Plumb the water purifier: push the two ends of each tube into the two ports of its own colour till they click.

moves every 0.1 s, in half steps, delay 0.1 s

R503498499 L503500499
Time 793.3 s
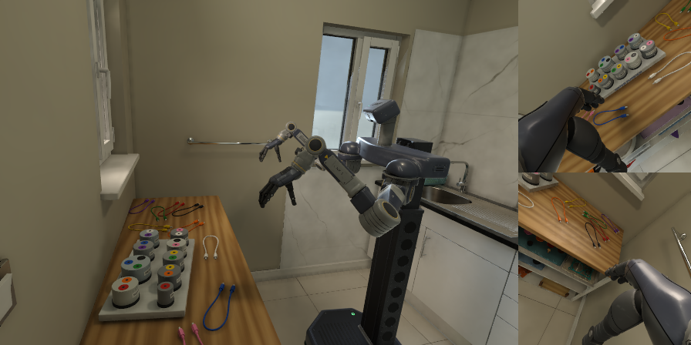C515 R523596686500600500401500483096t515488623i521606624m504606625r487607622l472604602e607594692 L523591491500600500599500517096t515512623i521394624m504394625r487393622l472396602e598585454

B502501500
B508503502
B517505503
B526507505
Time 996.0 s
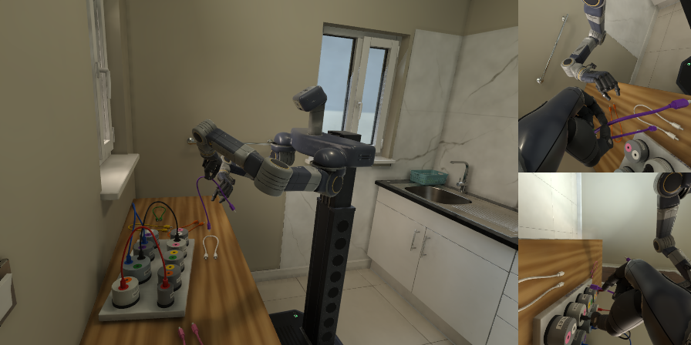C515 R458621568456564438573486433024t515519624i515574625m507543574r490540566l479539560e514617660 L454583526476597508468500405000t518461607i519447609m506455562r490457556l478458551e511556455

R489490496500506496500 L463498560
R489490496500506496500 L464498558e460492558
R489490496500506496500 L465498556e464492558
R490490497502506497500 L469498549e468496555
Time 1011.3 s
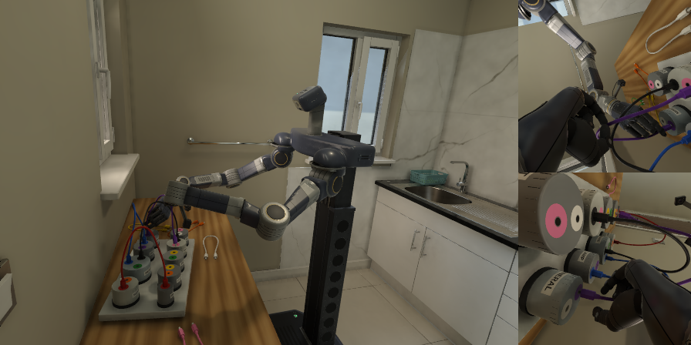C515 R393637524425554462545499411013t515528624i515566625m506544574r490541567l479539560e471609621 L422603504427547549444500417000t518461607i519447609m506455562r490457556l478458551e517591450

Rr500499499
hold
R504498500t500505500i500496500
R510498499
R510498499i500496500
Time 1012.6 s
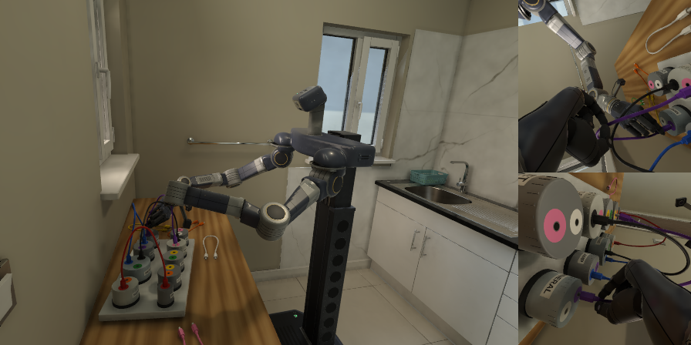C515 R394637524425555462545500411000t515537625i516556626m506544574r490540566l479539560e472609621 L422603504427547549444500417000t518461607i519447609m506455562r490457556l478458551e517591450

R502498501t501512497i502488496m500500498r500500497l500500498
Rt501515496i502485495m500500497
Rm500500497l501500497
Rt501515495m500500497r500500497
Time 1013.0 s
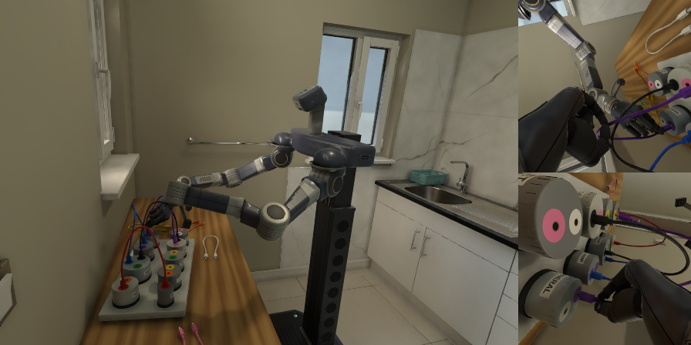C515 R394637524425555462545500411000t515537625i516553626m506544572r490540564l479539558e472609621 L422603504427547549444500417000t518461607i519447609m506455562r490457556l478458551e517591450

Rm500500497l501500498
Rm500500497r500500497l500500498
R502504504m500500497r500500497l500500498
R501512505m500500497l500500498
R503520506t501516495i502485495m500500497r500500497l500500498
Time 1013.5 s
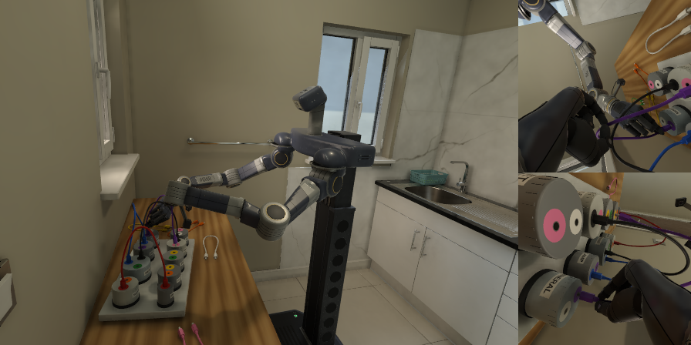C515 R394637524425554462545500411000t515538625i516554626m507544567r491540560l479539555e472610621 L422603504427547549444500417000t518461607i519447609m506455562r490457556l478458551e517591450

R502528508t502518494i503482493m500500497l500501498
R500528507t503520493i504480492r499501498l500501498
Rt505522492i504477491m500501498
Rt506523491i505473489l500501499
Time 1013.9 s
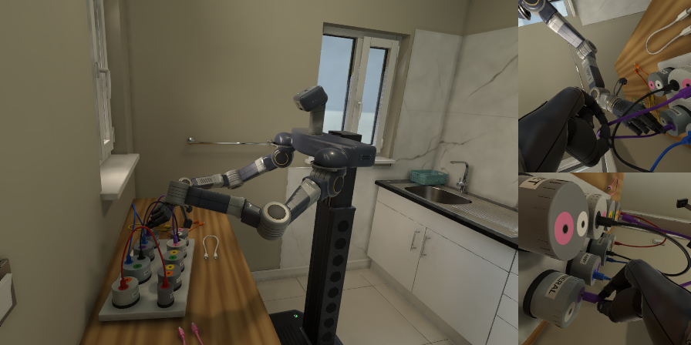C515 R394638525424553462545500411000t511540624i516556627m507544564r490540558l479540552e473611621 L423602504427547549444500417000t518461607i519447609m506455562r490457556l478458551e517590450

R500520504t507524490i505471487r500501499l500501499
hold
R499524506r500501499
R498532508i505471487r500502499
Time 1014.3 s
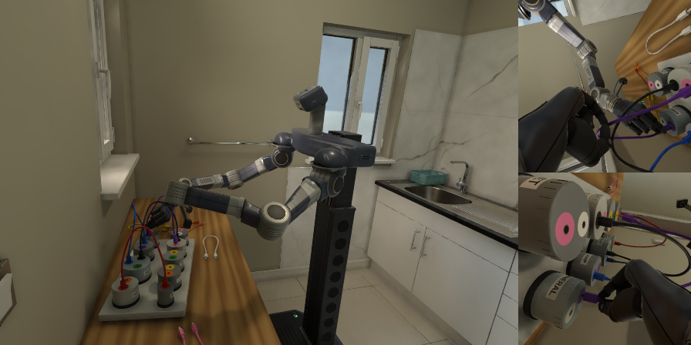C515 R394639524425553462545499411000t509541624i516556627m507545563r490541557l478541551e473611621 L423603504427547549444500417000t518461607i519447609m506455562r490457556l478458551e517591451

R498536511
R496538514
R493538519e503504499
R490538525e502502501
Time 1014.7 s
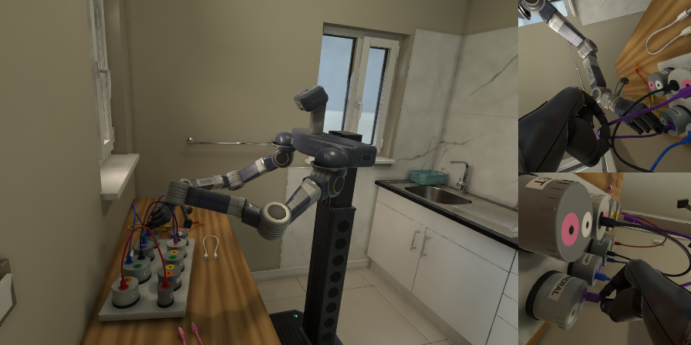C515 R394639525424552461545499411000t507543623i515558627m507545563r490543556l478542551e474613621 L423602504427547549444500417000t518461607i519447609m506455562r490457556l478458551e517590451

R489538524e502504501
Re501504498
hold
R494532515
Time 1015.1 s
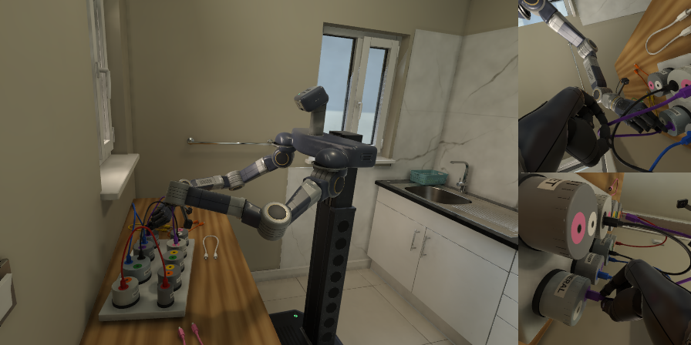C515 R393640526425553460546498411000t507544622i515560628m507545563r490543556l478542551e474613621 L423603504427547549444500417000t518461607i519447609m506455562r490457556l478458551e517591451

hold
R496524511
R500514504
R504504498
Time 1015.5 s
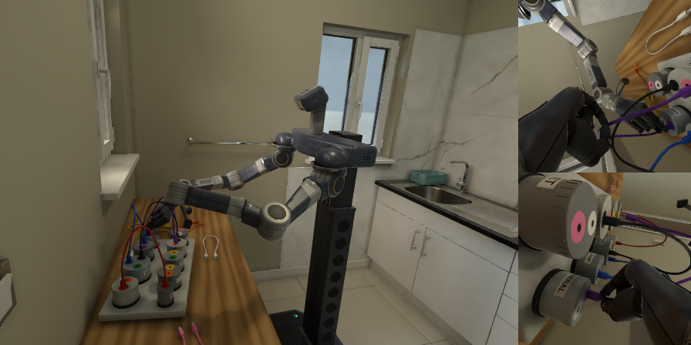C515 R393640526425553461545498411000t507544622i515560627m507545563r490543556l478542551e473612621 L423602503427547549444500417000t518461607i519447609m506455562r490457556l478458551e517591451

R507496492
R509492492
R508494493
hold
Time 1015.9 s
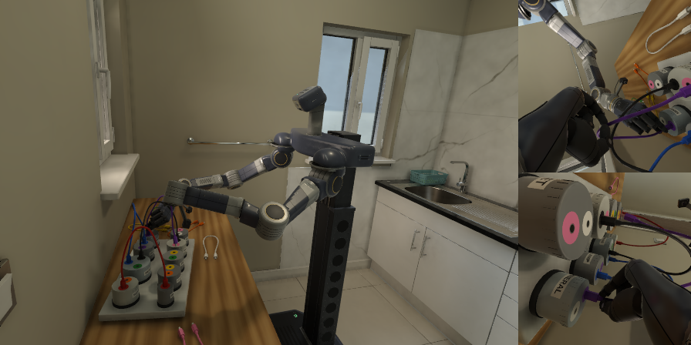C515 R394640525425555462545499411000t509543623i516557627m507545563r490543556l478542551e473611622 L422603504427547550444500417000t518461607i519447609m506455562r490457556l478458551e517591451

hold
hold
Rt508518493i504475490m500500501r500500501
Rt506502498i501491496m500499505r500500503l501499503
Rt506487501i499510500m500501507r500498508l501498507
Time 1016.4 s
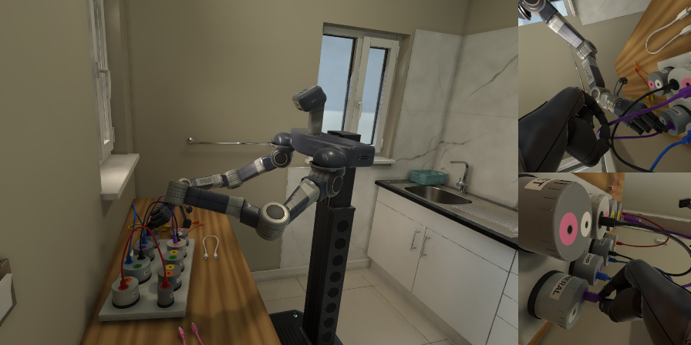C515 R394640525425555462545500411000t509542623i516557627m507545563r490543556l478541551e473611622 L422603504427547549444500417000t518461607i519447609m506455562r490457556l478458551e517591450

Rt506483501i499514499m500499509r500498508
Rt506483501i499516499m500499507
Rt501490500i499509499r500499503l500500502
Rt500497500i500502500l500500502
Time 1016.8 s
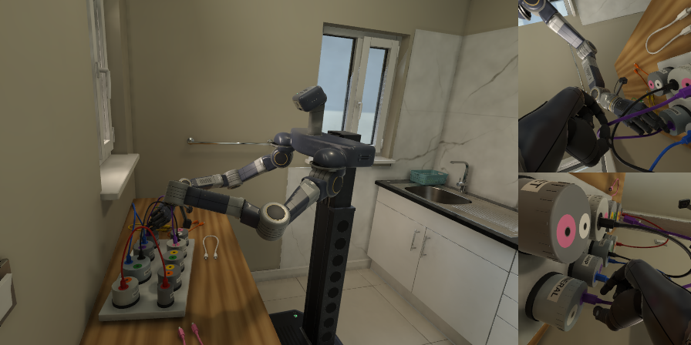C515 R394639524425555462545500411015t515526625i515568626m507544572r490541564l479539558e472611621 L422603504427547549444500417000t518461607i519447609m506455562r490457556l478458551e517591450

Ri500499500
R512494507
R532486516
R551476524e514496547 L494488510
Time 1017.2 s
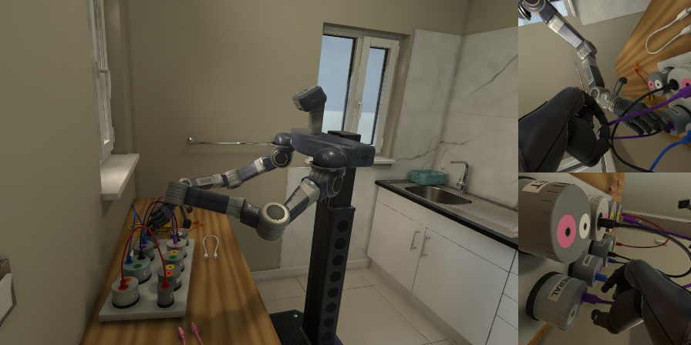C515 R395639525425555462545500411019t515523624i515570626m507543574r490540566l479539560e473611622 L422603504427547549444500417000t518461607i519447609m506455562r490457556l478458551e517591450

R561464530e516490556 L483474525
R562454533e518488557 L471464539499494497500
R560448532e517484551 L463462548499484495500
R559444529e514480547 L468476544497470489500
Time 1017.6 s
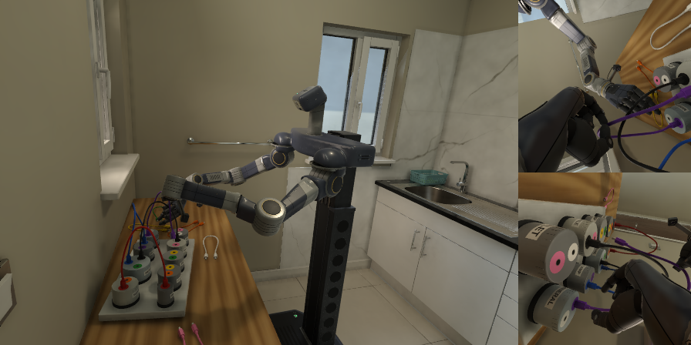C515 R407632531425554462545500411018t515523625i515570625m507543574r490540566l479539560e477609634 L418598508427548548445501416000t518461607i519447609m506455562r490457556l478458551e513587453

R560442528e515480543 L481496533498458483500
R560442528501496494500e511476537 L490510522499452481500
R559446525504492486500e503470527 L492512518499450481500
R549456519507486476500e489466512 L491512520498450480500
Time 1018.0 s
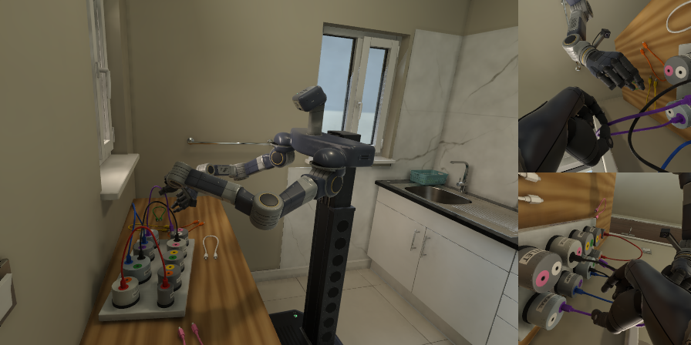C515 R419620537426556462546500411018t515523625i515570625m507543574r490540566l479539560e481605645 L412597516422557526471504404000t518461607i519447609m506455562r490457556l478458551e512583453

R536472509509480468500e476466493 L489514524498450480500
R525484501510476462500e467468477 L487514523498450480500
R518492497510474459500e464472466 L488514521499450478500
R514494496508478466500 L490510517499456481500
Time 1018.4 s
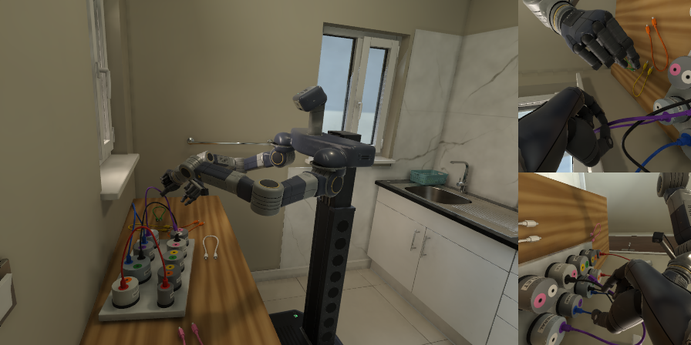C515 R429614540446572457556493418018t515523625i515570625m507543574r490540566l479539560e477598645 L409600519428569496508503400000t518461607i519447609m506455562r490457556l478458551e511570453

R512496495507482472500 L491508516501462487500
R509496496506488482500 L495504509501474491500
R505498499 L500500504
hold
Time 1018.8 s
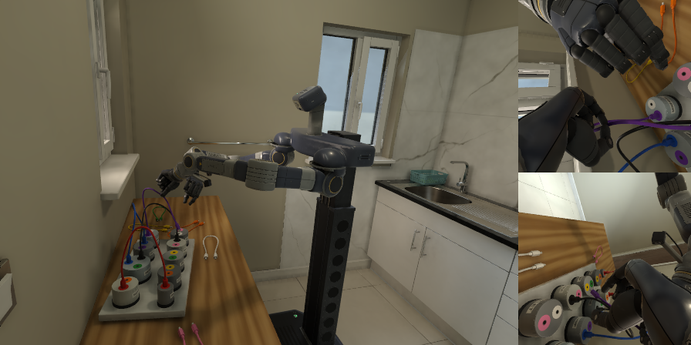C515 R432614539469584455565484426018t515523625i515570625m507543574r490540566l479539560e471594638 L407603522440576477536500407000t518461607i519447609m506455562r490457556l478458551e507557461

hold
hold
hold
hold
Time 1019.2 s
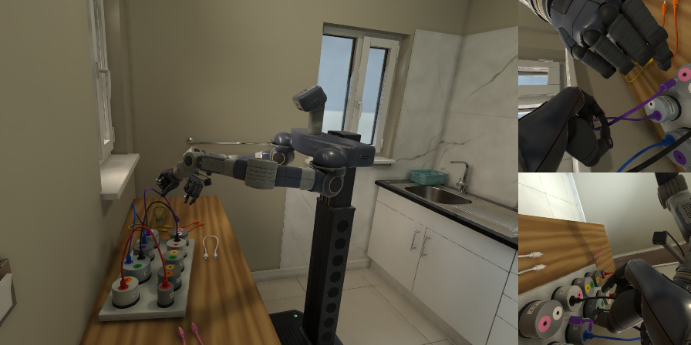C515 R432614539469584455565484426018t515523625i515570625m507543574r490540566l479539560e471594638 L407603522440576477536500407000t518461607i519447609m506455562r490457556l478458551e507557461

hold
R504500498
hold
hold
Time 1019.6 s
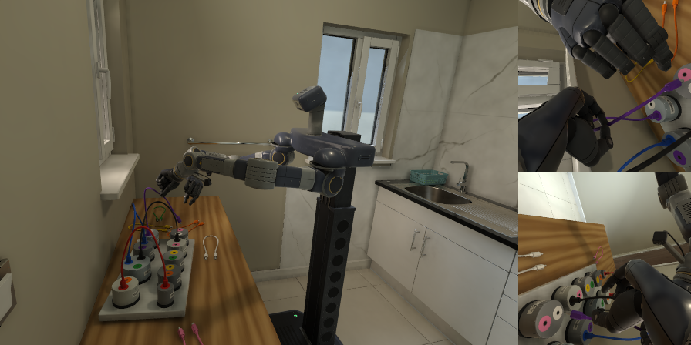C515 R432614539469584455565484426018t515523625i515570625m507543574r490540566l479539560e471594638 L407603522440577477536500407000t518461607i519447609m506455562r490457556l478458551e507557461

hold
hold
R491512492t500496500i500504500
R479526484499500502500
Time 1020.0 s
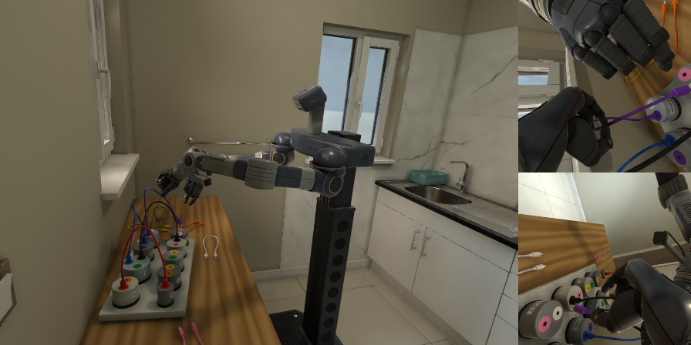C515 R432614539469584455565484426018t515523625i515570625m507543574r490540566l479539560e471594638 L407603522440577477536500407000t518461607i519447609m506455562r490457556l478458551e507557461

R473536480
R474536478499500502500
R476532477e491506472
R480526479499502502500e491502476
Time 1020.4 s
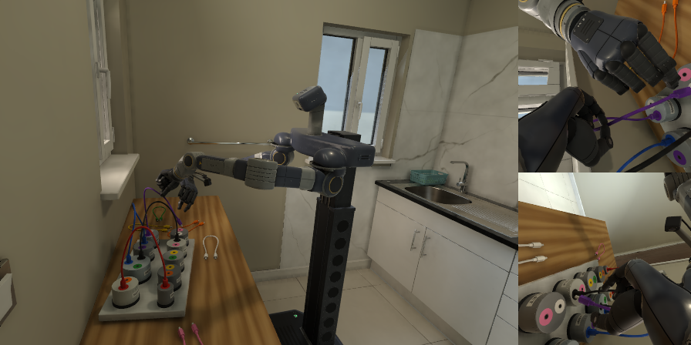C515 R425622534469583455565484426024t515519625i515574625m507543574r490540566l479539560e469597632 L407603522440577477536500407000t518461607i519447609m506455562r490457556l478458551e507557461

R483520481
R488518481
R491510488
hold
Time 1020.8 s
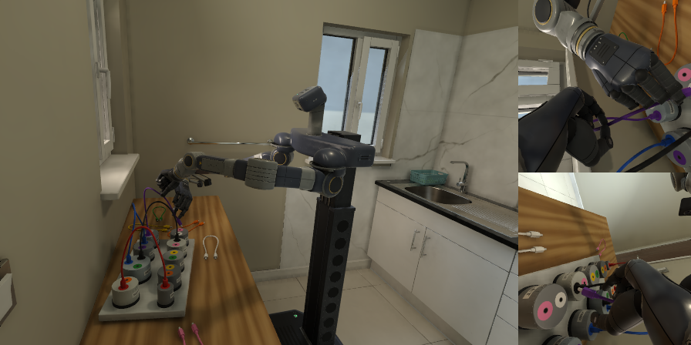C515 R422626530468583455565484425024t515519625i515574625m507543574r490540566l479539560e468598628 L407603522440577477536500407000t518461607i519447609m506455562r490457556l478458551e507557461

hold
R504498500
R504498500
R508494498
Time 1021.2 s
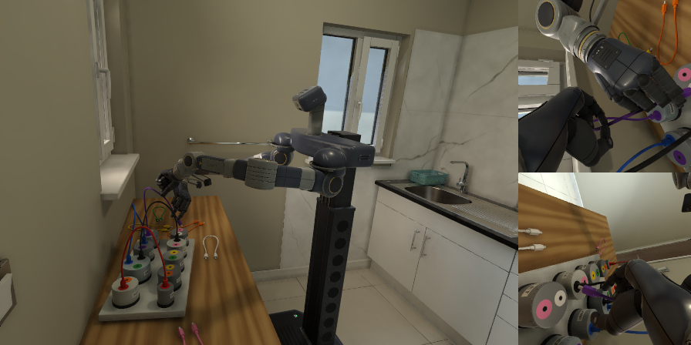C515 R421627530468583455565484425024t515519625i515574625m507543574r490540566l479539560e468598627 L407603522440577477536500407000t518461607i519447609m506455562r490457556l478458551e507557461

R514492496
R511494497
hold
R503498499
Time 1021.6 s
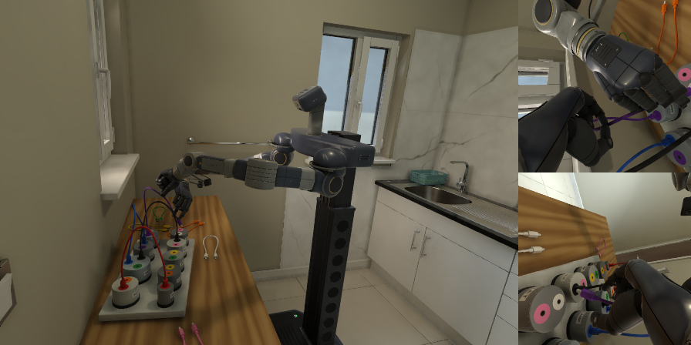C515 R422626529468583455565484425024t515519625i515574625m507543574r490540566l479539560e468598628 L407603522440577477536500407000t518461607i519447609m506455562r490457556l478458551e507557461

hold
Rt500506500i500496500
Ri500495500
R503498499t500506500i500495500
Rt500505500i500495500
Rt500505500i500495500
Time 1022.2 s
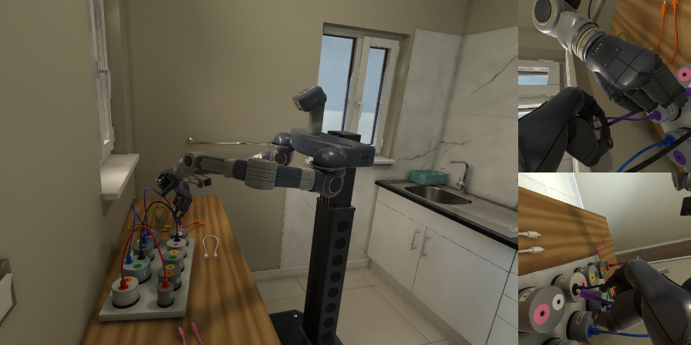C515 R422626529468583455565484425017t515525625i515570626m507543574r490540566l479539560e468598628 L407603522440577477536500407000t518461607i519447609m506455562r490457556l478458551e507557461

R503498499t500504500i500495500
Rt500505500i500495500
Rt500504500i500495500
Rt499505500i500494500
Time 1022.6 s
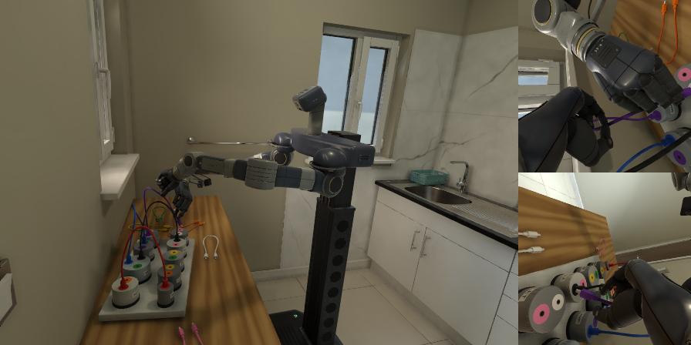C515 R422626529468583455565484425008t516531625i516563626m507543574r490540566l479539560e468598628 L407603522440577477536500407000t518461607i519447609m506455562r490457556l478458551e507557461

Rt499505500i500494500
Rt500505500i501494500
Rt500505500i501494500
Rt500505500i501494500
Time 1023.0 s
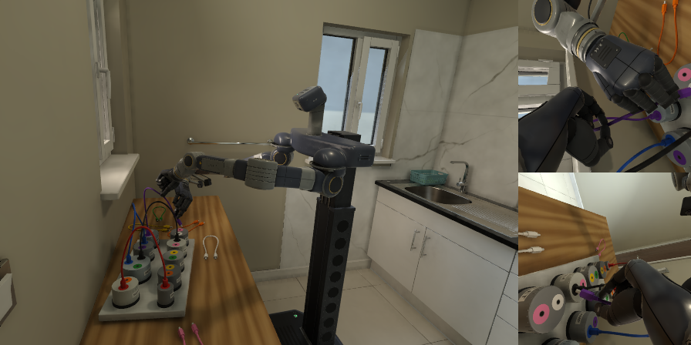C515 R422626529468583455565484425000t515536625i516557626m507543574r490540566l479539560e468598628 L407603522440577477536500407000t518461607i519447609m506455562r490457556l478458551e507557461

Rt500505500i501494499
Rt500506499i501493498
Rt500508499i501493498
Ri500496499
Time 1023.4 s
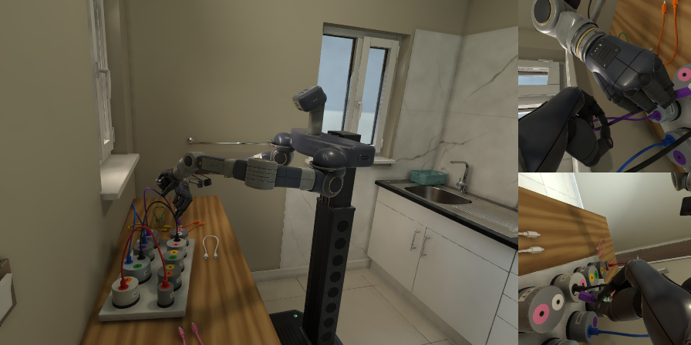C515 R422626529468583455565484425000t515538625i517553626m507543574r490540566l479539560e468598628 L407603522440577477536500407000t518461607i519447609m506455562r490457556l478458551e507557461

Rt501511497i502490497m500500499l500500499
Rt502519492i503480492m500500497r500500497l500500497
Rt503526488i505473488
Rm500500497
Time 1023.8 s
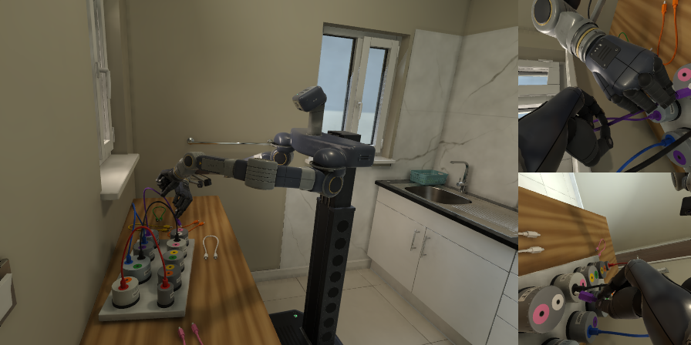C515 R422626529468583455565484425000t516541625i519551626m507543572r490540564l479539558e468598628 L407603522440577477536500407000t518461607i519447609m506455562r490457556l478458551e507557461

Rt502524490i502478490m500500497r500500497l501501498
Rt502517494i502485494m500500497l501501498
Rt502514495i502488495m500500497r500500497l501501498
Rm500500497r500500497l500500498
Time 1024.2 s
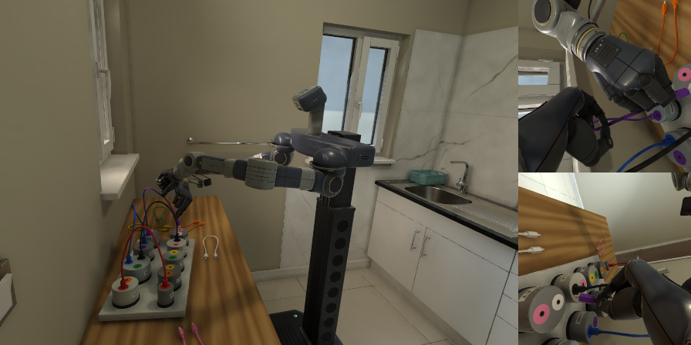C515 R422626529468583455565484425000t516540625i519551626m507543569r490540561l479540555e468598628 L407603522440577477536500407000t518461607i519447609m506455562r490457556l478458551e507557461

Rt500516494i499486494m500500497l500500498
Rt501514495i501487495m500500497r500501497l500500498
Rm500500497l500501498
Rm500501498
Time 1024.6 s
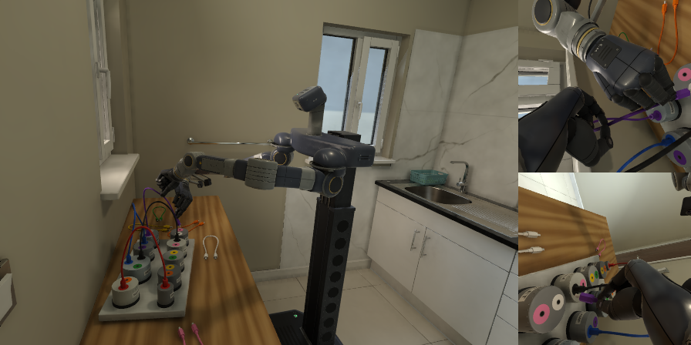C515 R422626529468583455565484425000t514541625i516552626m507543565r491540558l479540553e468598628 L407603522440576477536500407000t518461607i519447609m506455562r490457556l478458551e507557461

Rr499501499l500501499
Rm500501499l500501499
Rm500501499r499501499
Rr500502499
hold
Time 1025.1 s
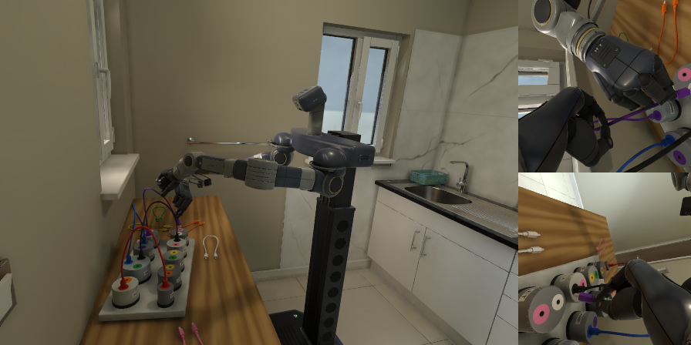C515 R422626529468583455565484425000t515541625i518552626m507545563r490542556l478542551e468598628 L407603522440577477536500407000t518461607i519447609m506455562r490457556l478458551e507557461

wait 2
Rt501511496i501490496m500500501r500500501
Rt501498499i499503500m500499505r500499502l500500502
Rt501484499i498517500m500501507r500499505l501497505
Rt500480500i497522500m500499509r500498506l501497508
Rt500481500i498520500m500499508l501498506
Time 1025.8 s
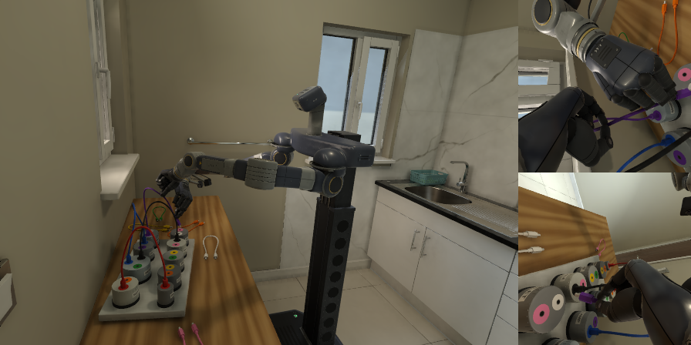C515 R422626529468583455565484425000t515538624i517555626m507545567r490542558l478541553e468598628 L407603522440576477536500407000t518461607i519447609m506455562r490457556l478458551e507557461

Ri499510500m500498505
Rt500497500m500500502r500500502l500500502
Rr500500502l500500501
hold
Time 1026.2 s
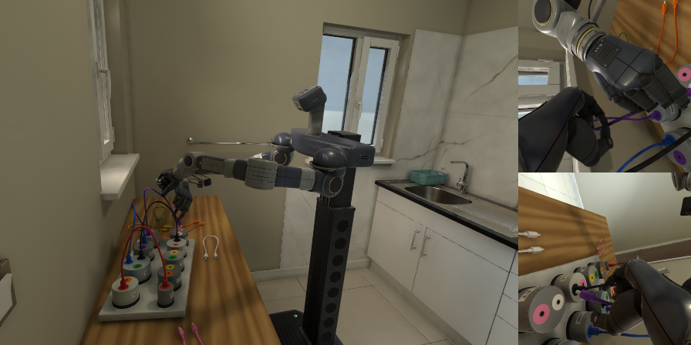C515 R422626529468583455565484425024t515519624i515574626m507543574r490541563l479539559e468598628 L407603522440577477536500407000t518461607i519447609m506455562r490457556l478458551e507557461

Rr500500502
R506488506
R513472514r500499501
R518460522
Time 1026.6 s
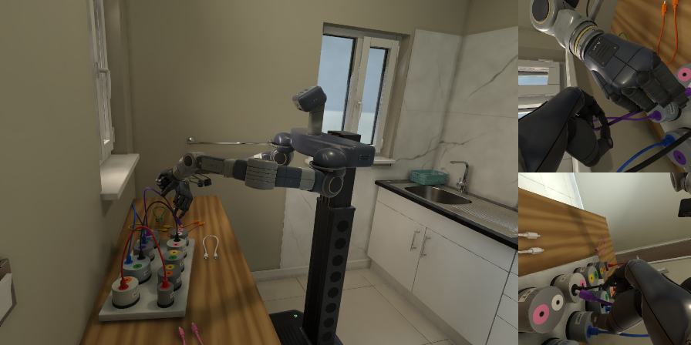C515 R423624530468583455565484425024t515520625i515574626m507544574r490541566l479539560e468598628 L407603522440577477536500407000t518461607i519447609m506455562r490457556l478458551e507557461

R518456524e501480522 L504498500
R515466518
R509484508
hold
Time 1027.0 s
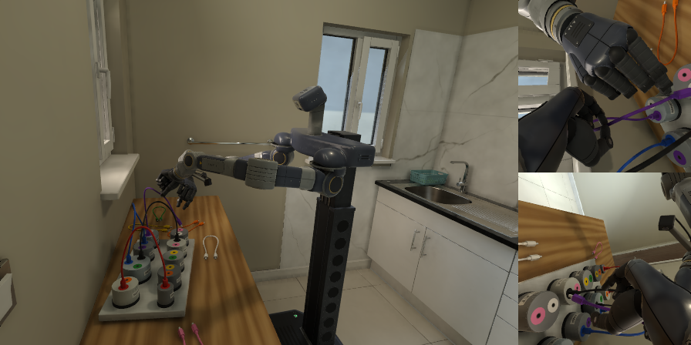C515 R426616534468583455565484425024t515520625i515574626m507544574r490540566l479539560e469594633 L407603522440576477536500407000t518461607i519447609m506455562r490457556l478458551e507557461

hold
hold
hold
hold
hold
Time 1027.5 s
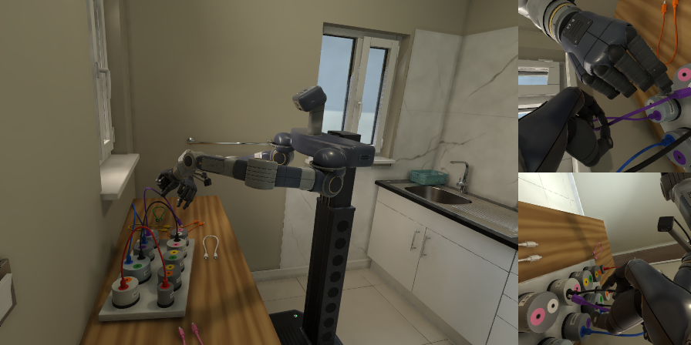C515 R426617534468583455565484425024t515520625i515574626m507544574r490540566l479539560e469594633 L407603522440577477536500407000t518461607i519447609m506455562r490457556l478458551e507557461

hold
R502516497488502505500
R500534493476504509500
R495540488476504509500
R492536482482504508500
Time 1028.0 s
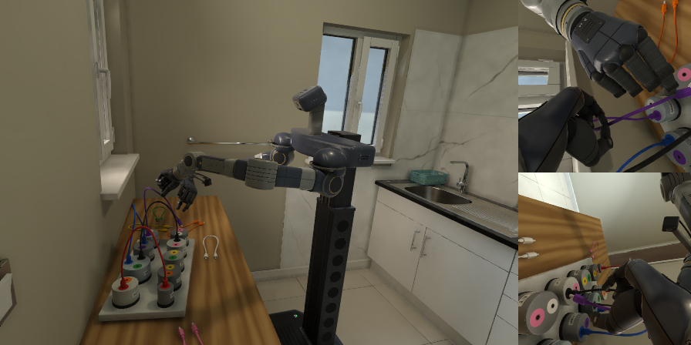C515 R425621533464576447564479426024t515520625i515574626m507544574r490540566l479539560e474604634 L407603522440577477536500407000t518461607i519447609m506455562r490457556l478458551e507557461

R485530478488502505500
R484522475e493506475
R491512483
hold
